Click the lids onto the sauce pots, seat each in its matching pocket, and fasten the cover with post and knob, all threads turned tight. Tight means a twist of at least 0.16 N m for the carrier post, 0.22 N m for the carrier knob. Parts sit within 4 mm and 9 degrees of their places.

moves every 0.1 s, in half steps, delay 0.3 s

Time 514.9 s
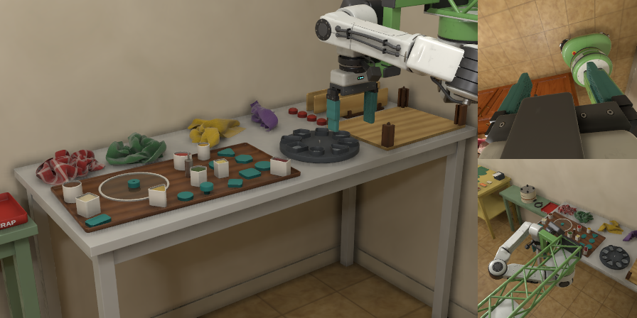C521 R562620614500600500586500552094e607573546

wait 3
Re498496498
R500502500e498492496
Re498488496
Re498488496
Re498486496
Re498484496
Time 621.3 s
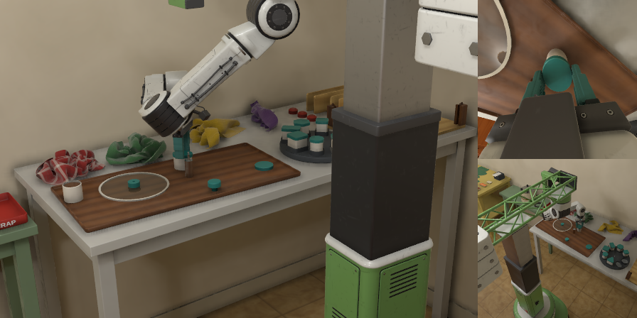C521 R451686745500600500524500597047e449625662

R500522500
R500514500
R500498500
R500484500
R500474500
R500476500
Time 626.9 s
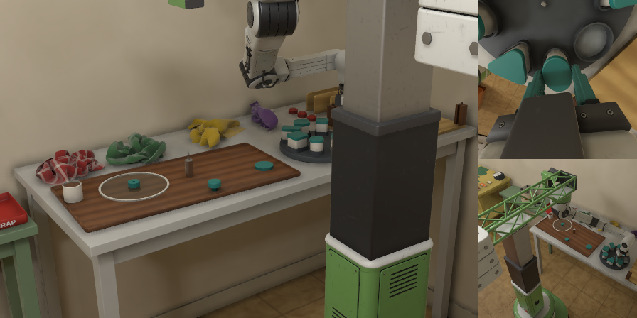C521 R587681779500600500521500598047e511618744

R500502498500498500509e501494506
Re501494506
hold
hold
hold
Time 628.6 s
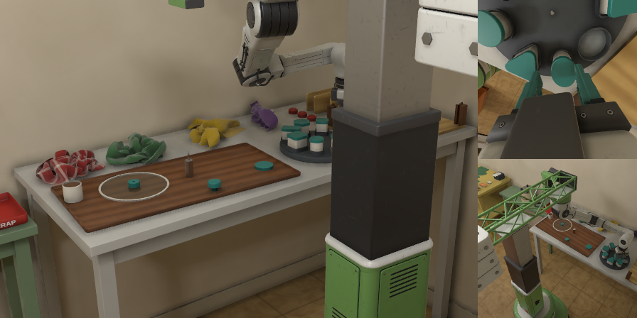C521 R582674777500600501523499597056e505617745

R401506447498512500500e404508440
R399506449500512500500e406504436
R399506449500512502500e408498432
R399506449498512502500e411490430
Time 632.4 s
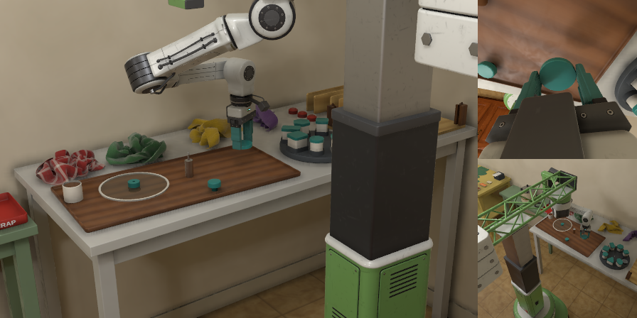C521 R496675736500600500548500587059e436603684

R390498458e494450408
R392500458e500456416
R392500458e505460423
R390500458e508464431
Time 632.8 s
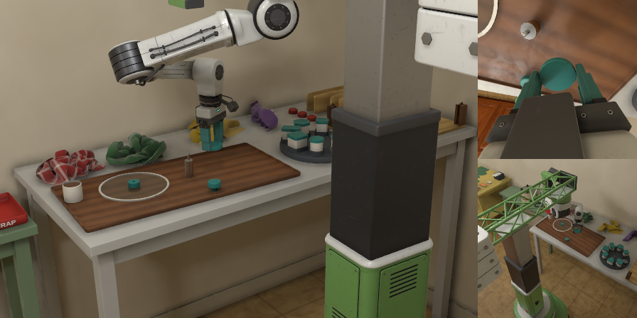C521 R473673727500600500548500587059e430591662

R390498458e509466441
R392498458
R392498458
R392500458
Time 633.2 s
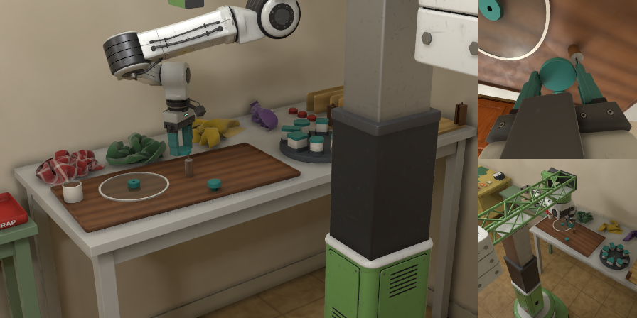C521 R450673718500600500548500588059e431582646

R390500458e510492473
R390498458500500502500e506492481
R390498458e505496488
R392500460e503504494
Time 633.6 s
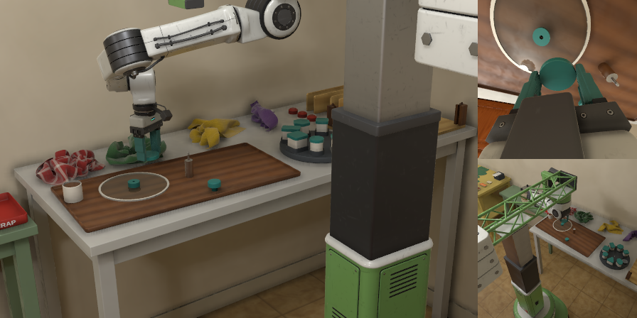C521 R427673709501600500548500588059e434578636

R392502460e502510500
R392506458e497516512
R394510457e496518518
R402520463
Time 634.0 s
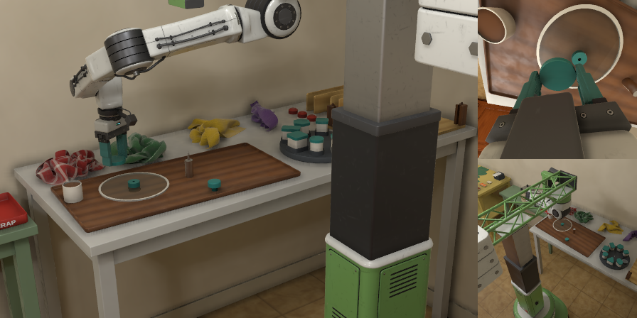C521 R403673700500600500548500588059e435578633

R415528468
R442530479
R471528491
R492518499
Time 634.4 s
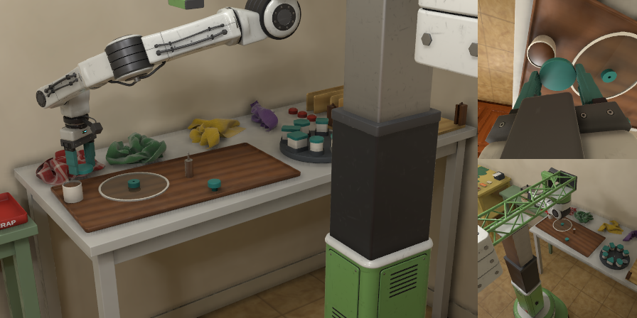C521 R381676691500600500548500588059e434582636

hold
hold
hold
hold
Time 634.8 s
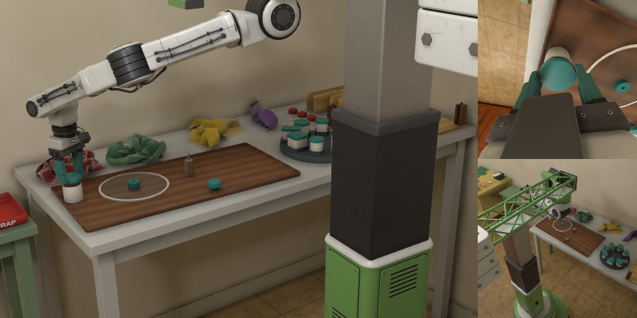C521 R375681689500600500548500588059e434588641

R500508500
R500518500
R500522500
R500522500
R500522500
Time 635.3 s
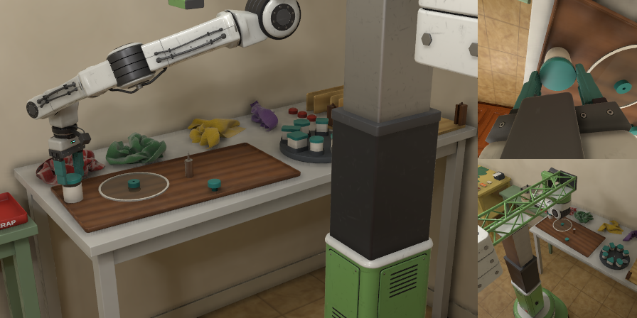C521 R376682689500600500548500587059e434588641

R502522500
R502524500
R502528500
R502528500
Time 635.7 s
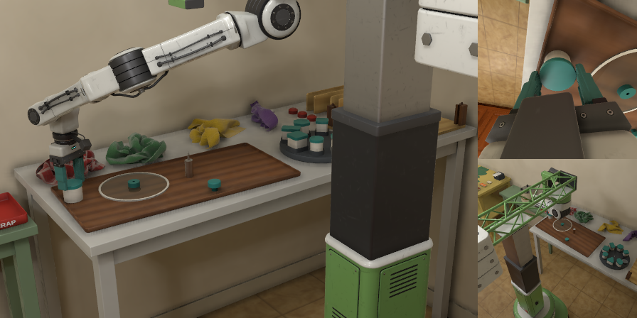C521 R375685689500600500548500588060e434591643

R504522500
R504516500
R504506500e496494502
R504492500e498488496
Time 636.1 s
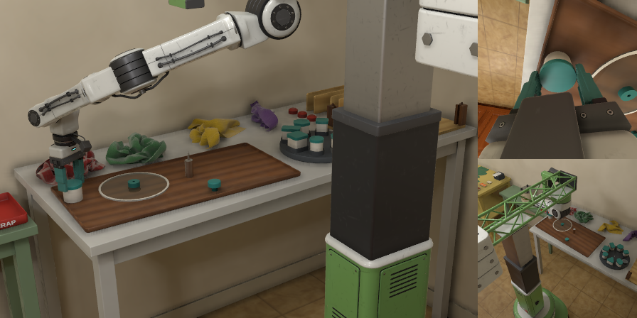C521 R375687689500600500548500588059e434592644

R504476500e495480492
R500468500e497480490
R500474498
hold
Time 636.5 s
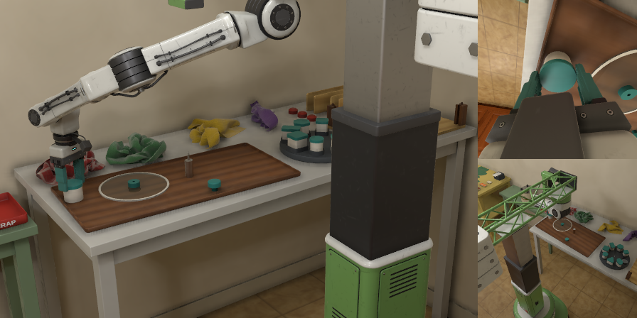C521 R376686689500600500548500588059e434591643

R500494498
R500498500
hold
hold
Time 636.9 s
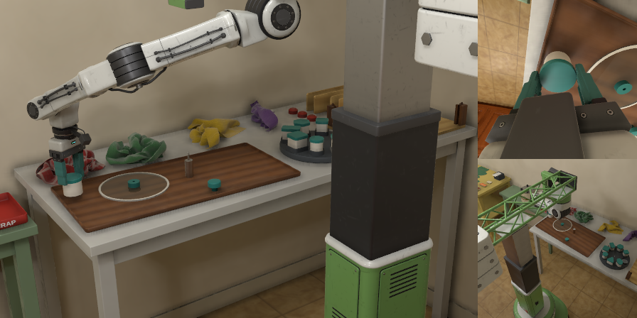C521 R376682689500600500548500588059e434588642

hold
Re508522495
Re510532495
Re512534495
Re514532495
Re514534497
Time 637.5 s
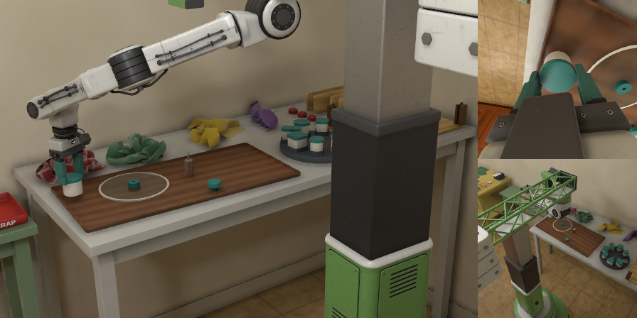C521 R376682689500600500548500588059e434589641

hold
hold
hold
R502484502
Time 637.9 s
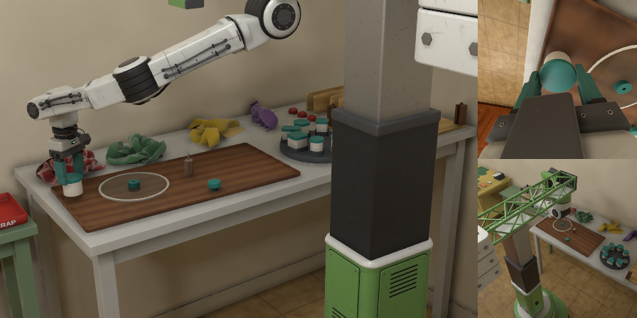C521 R376682689500600500548500588059e437596640

R506468503
R523448512
R546436524
R571438536
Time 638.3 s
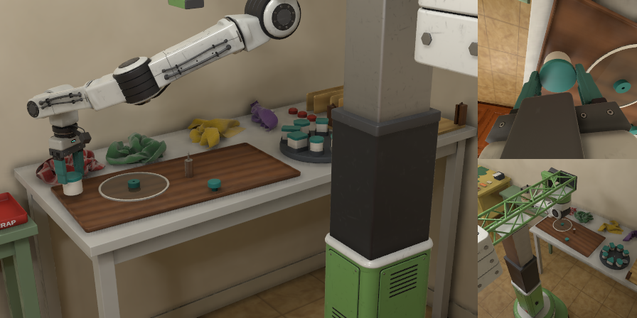C521 R376680689500600500548500588059e437597640

R590452546500500498500
R599468551e504488482
R603478553
R605488555
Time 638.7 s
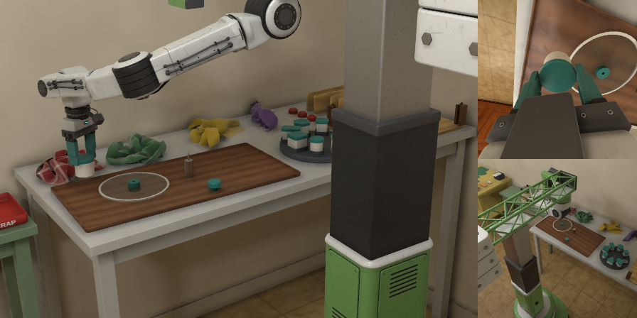C521 R387668695499600500548500588059e438592633

R608494557
R608498557e495510516
R605496555e492510525
R603496553e493516531
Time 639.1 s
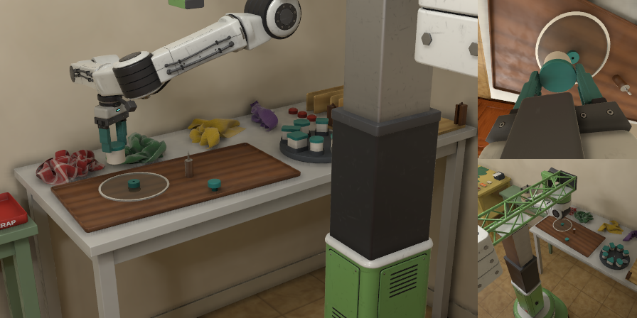C521 R408664706499600500548500588059e439591630

R605498555e491518539
R605498555e488518549
R605496555
R603496555
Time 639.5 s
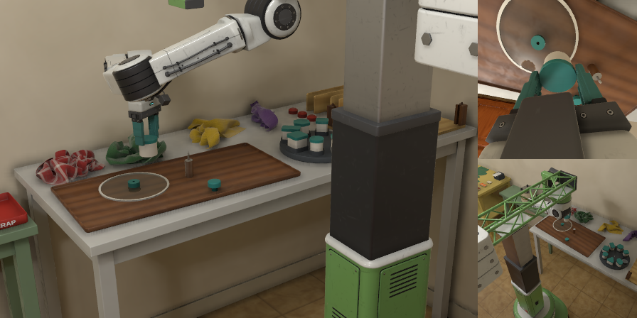C521 R431663718500600500548500588059e438594635

R603496555
R603496553e495524581
R605496553e498524589
R603496555e503526596
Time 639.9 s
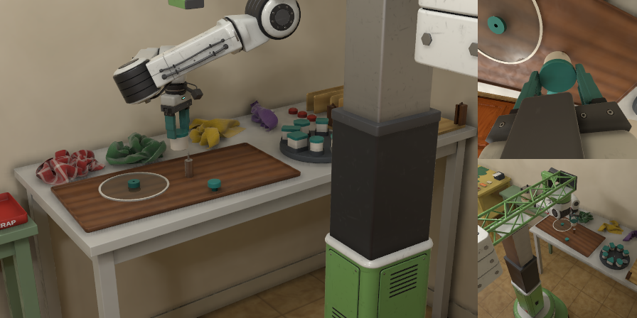C521 R453663730500600500548500588059e436599647

R605496555e511530601
R603496555e517528605
R603498553e526528606
R603496553e534526607
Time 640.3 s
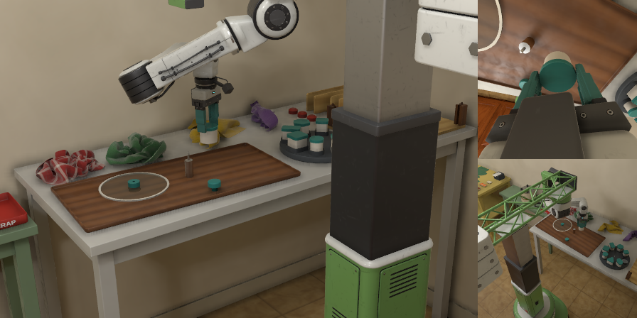C521 R475662741500600500548500588059e436604665

R605496553e542524609
R605496555e550520610
R603498555e548500612
R603498553e548482614
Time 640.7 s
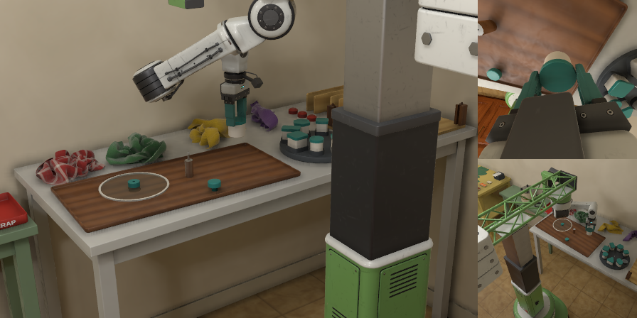C521 R497662752500600500548500588059e441610688

R603496555e558486607
R605494555e571498596
R603496553e580500587
R603496553e584496581
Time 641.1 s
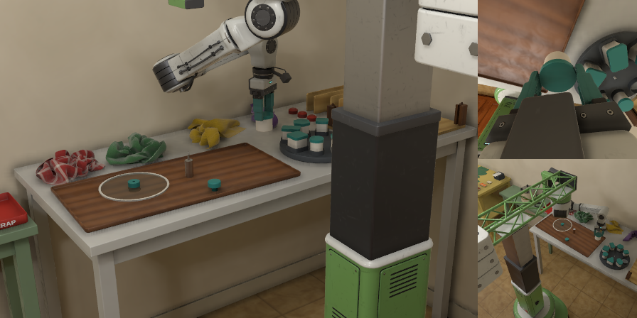C521 R519661764500600500548501588059e451611712

R603496555e587494576
R603496555e591490570
R603496555e594486564
R603496555e598482557
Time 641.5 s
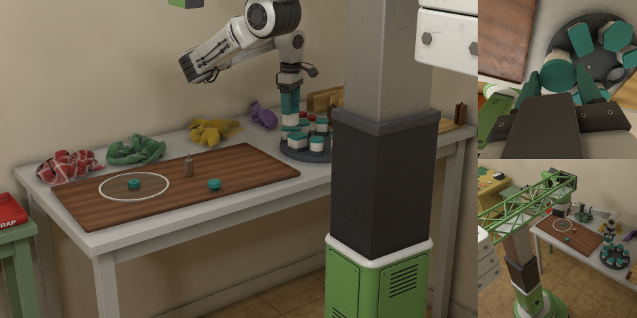C521 R541661775500600499548501588059e468610731

R601500555e599480551
R599510555e602482543
R595526552e601488531
R576550543e588504514
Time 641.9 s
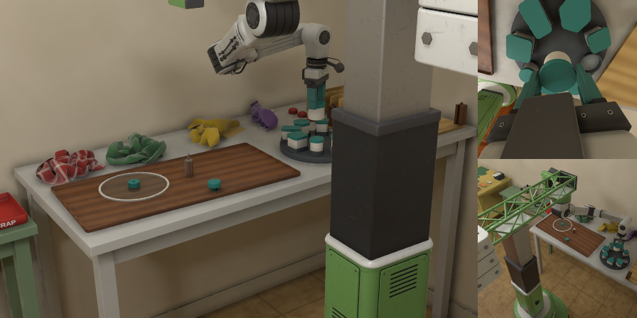C521 R563660786500600499548501588059e488607746

R551566530e568520498
R524560516
R507542507
R498522504
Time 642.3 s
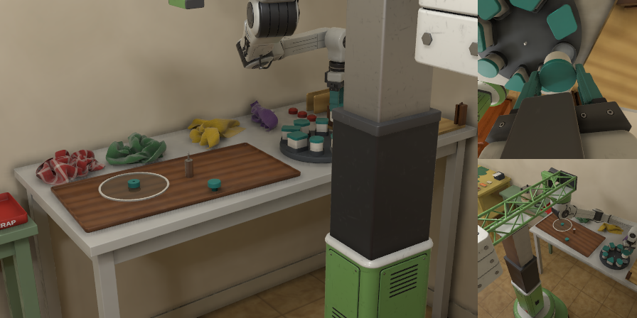C521 R581668796500600499548501588059e509605752

hold
hold
hold
hold
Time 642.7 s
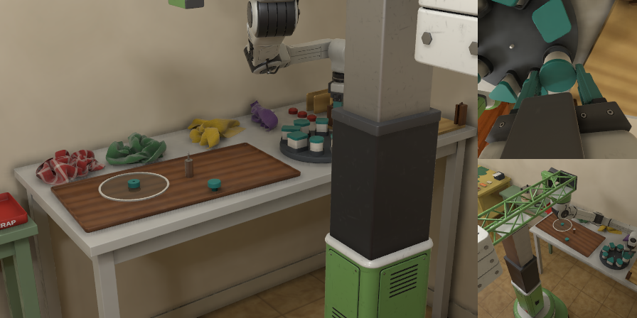C521 R583676797500600500548500588059e515609751

R498506500
R498516500
R500522498
R500524498
R500520500
R500516502
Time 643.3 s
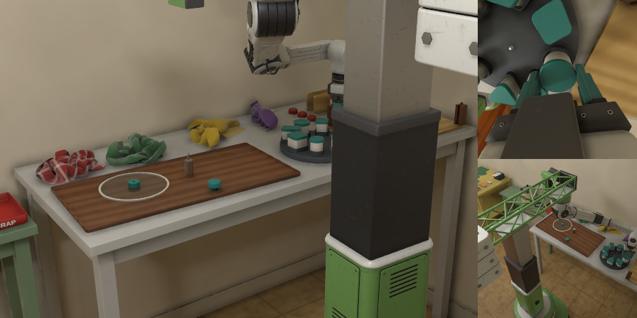C521 R583677797500600500548500588059e515609751

R500508500
hold
hold
R500500500
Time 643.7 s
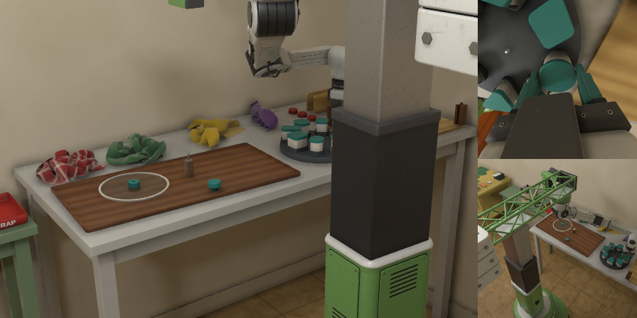C521 R583682797500600500548500588059e516611750

R500500500500500500510
R500500500500500500509
hold
hold
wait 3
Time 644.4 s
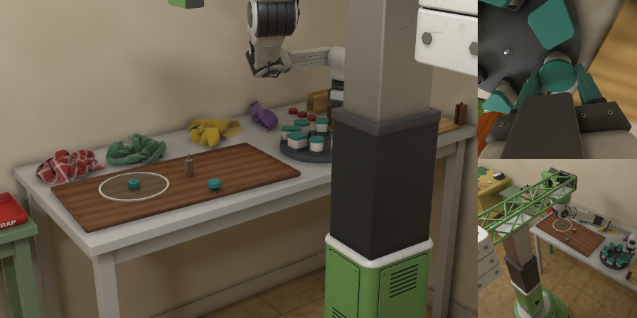C521 R583682797500600500548500588059e516611749

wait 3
R500486498
R496470496
R481450490500498500500
R462440479500496500500e444490501
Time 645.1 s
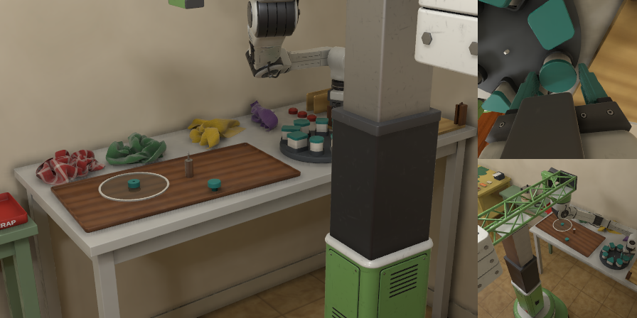C521 R583682797500600500548500588068e516611749

R434454464500492500500e417500489
R411476452500490500470e401516471
R401492445498490500500e398526455
R398498443498490500500e401526447
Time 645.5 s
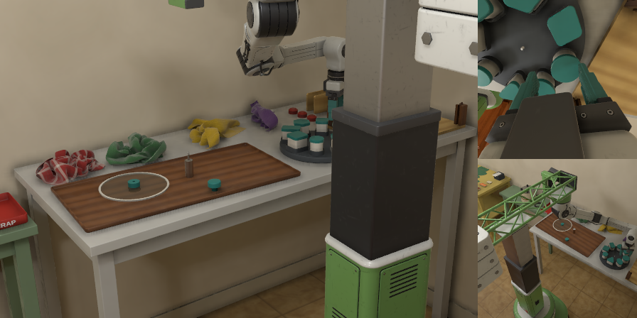C521 R577672794500600501547499588068e510610750

R398502443498490500500e404524440
R396500443498488502500e408520434
R398500443498488502500e413518429
R398500443498490500500e417514423
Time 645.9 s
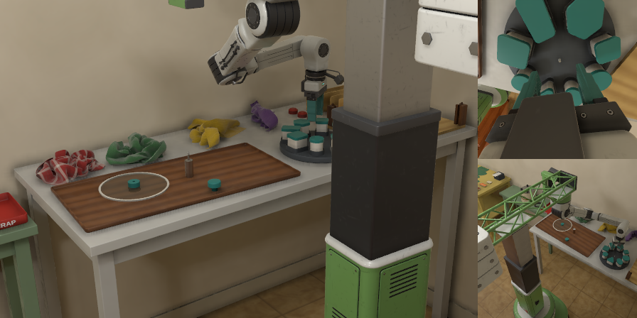C521 R557670783501600501540499592057e488614741

R398500443498490500500e418510419
R398500443498490500500e424504414
R398500443498488500500e428500410
R399500445500488500500e433496406
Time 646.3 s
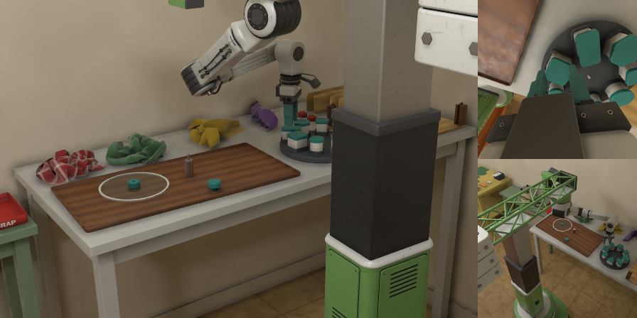C521 R535670771501600501533499595038e469618726

R398500443500490502500e439492401
R398500443498490502500e445486399
R399498445498490500500e451482398
R399500445498490500500e456480395
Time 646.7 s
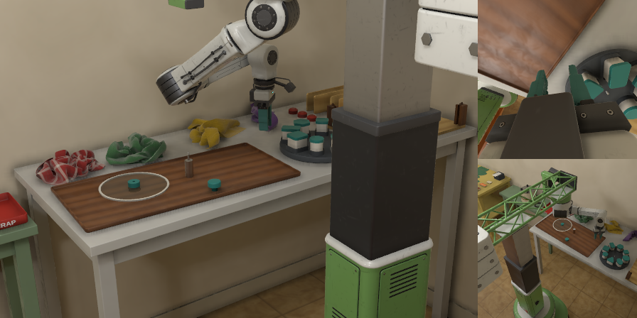C521 R514670759501600501525499597038e454618707

R399498445498488500500e464476395
R401498445500488500500e470472394
R401500445500490500500
R400500443500490500500
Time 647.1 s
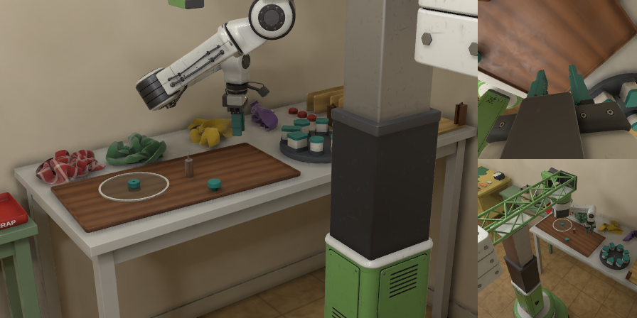C521 R495670749500600500518500598038e443615685

R401502445498490500500
R403512448498490502500e498474416
R424536459500492502500e506488437
R449556470500494500500e512506459
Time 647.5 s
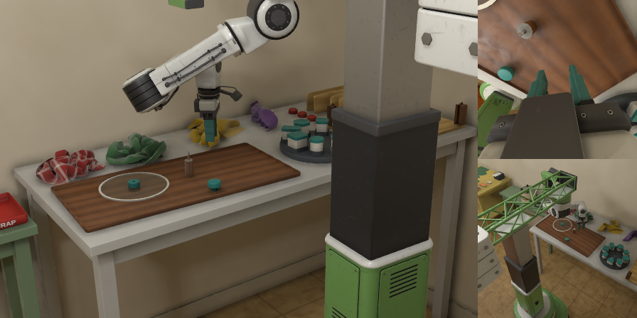C521 R472670736501600501510499600038e438609662

R474554484
R490538495
R498518500
R500506500
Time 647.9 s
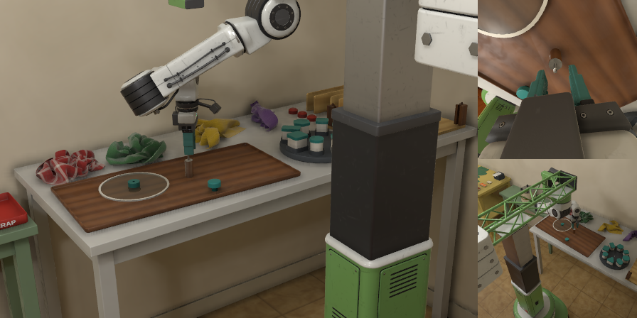C521 R457678728500600500504500600038e439607648

hold
hold
R502508500
R502520500
R500534500
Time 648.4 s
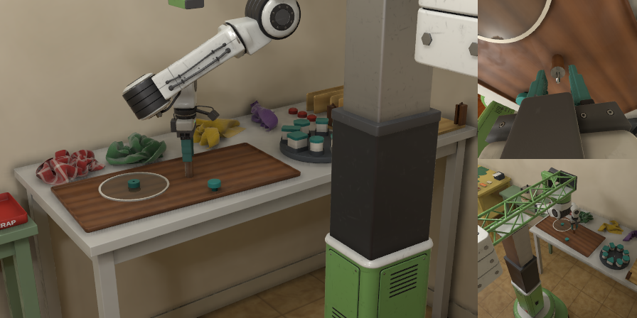C521 R457682728500600500504500600038e441609648

R500540500
R500534500
R500524500500498500476
R500512500
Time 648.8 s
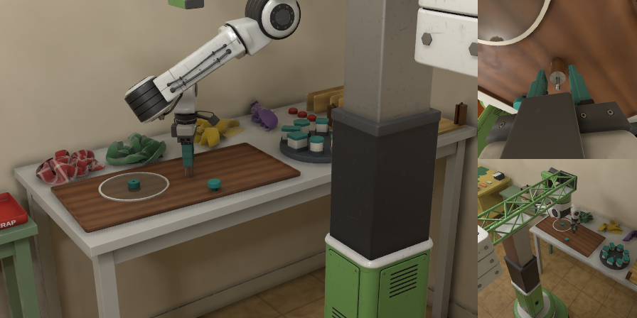C521 R457687728500600500504500600038e442611648

R500506500
hold
hold
hold
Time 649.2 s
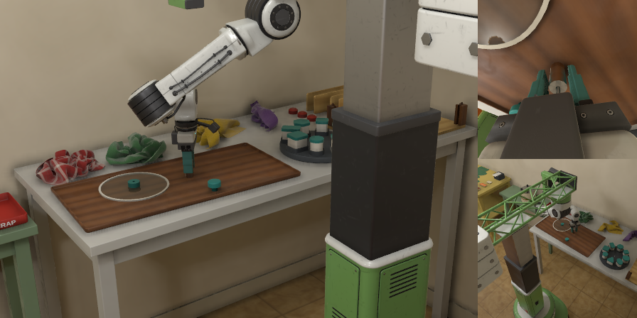C521 R457692728500600500503500600031e443614648

hold
R502486500
R506470501
R523450512e487484513
R544438524500498500500e485486530
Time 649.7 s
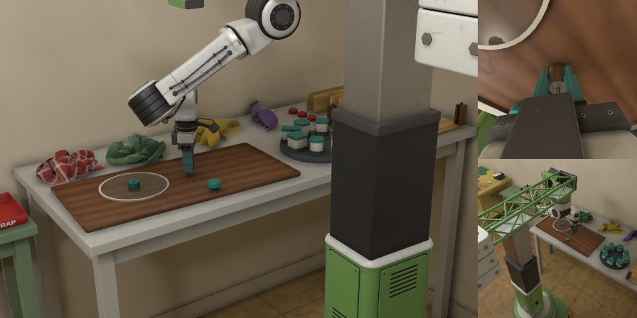C521 R457692728500600500503500600025e443614648

R570442538500496500500e491502551
R587454546500494500500e498518568
R597468552500494500500e505528582
R599478551500494500500e514532589
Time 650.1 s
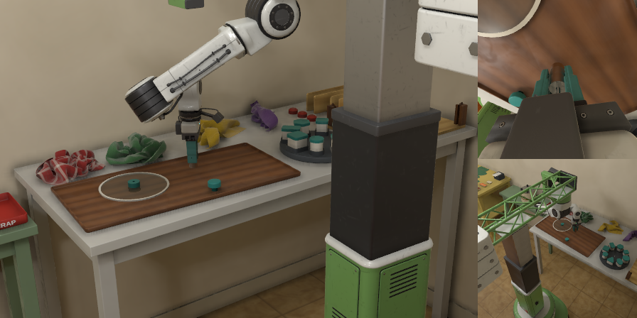C521 R460684729500600500503500600025e441611651

R601484553500494500500e523534594
R601488553500494500500e531534596
R601490553500494500500e537532597
R601492553500492500500e543530597
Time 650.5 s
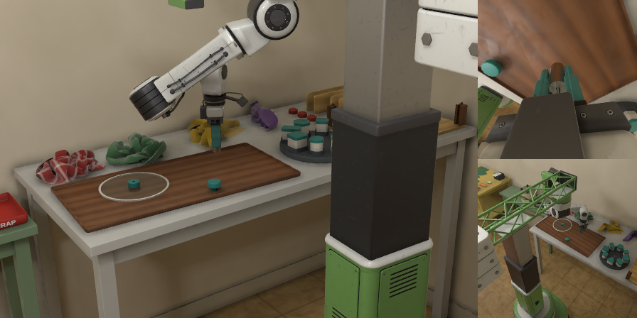C521 R481675741500600500498500600025e442616667

R601492553502492500500e540512605
R601490553502494500500e538496609
R601490553502494500500e548498604
R601490553500494500500e563506595
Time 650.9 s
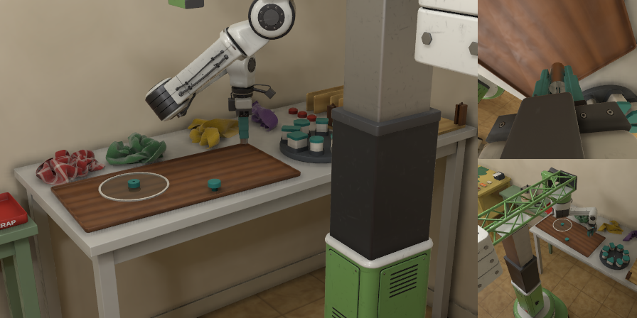C521 R502673752500600499493501600025e450623688

R601492553500494500500e570508588
R599492553502494500500e574502584
R599490553502494500500e575496580
R601492553502494498500e579490575
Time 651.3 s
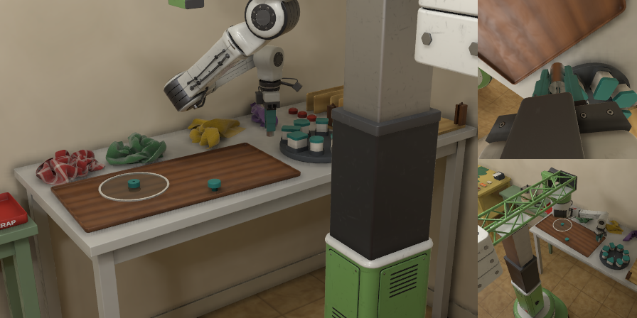C521 R523671763500600500489500599025e461623711

R601500553502494498500e583488569
R595514552502494500500e584490559
R578538541500496500500e572498540
R557556531502496500500e560514515
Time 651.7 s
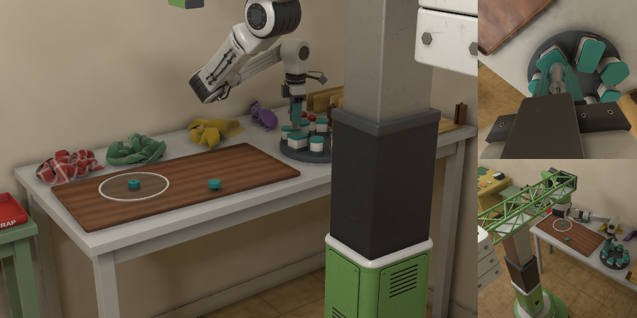C521 R545670774500600499484500599025e477623728

R530552519e538522497
R511538509e517516490
R500520502e501508494
hold
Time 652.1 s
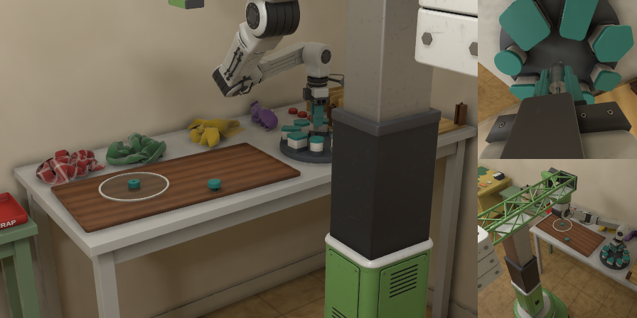C521 R562677783500600499480501598025e493622737

R498500500
hold
hold
hold
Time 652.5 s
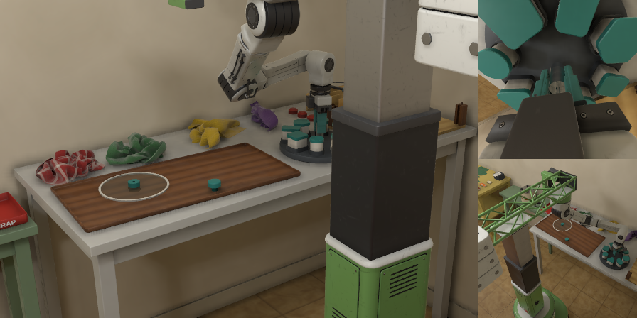C521 R563682784500600500480500598025e496625736

R500504500
R500510500
R500516500
R500518500
R500516500
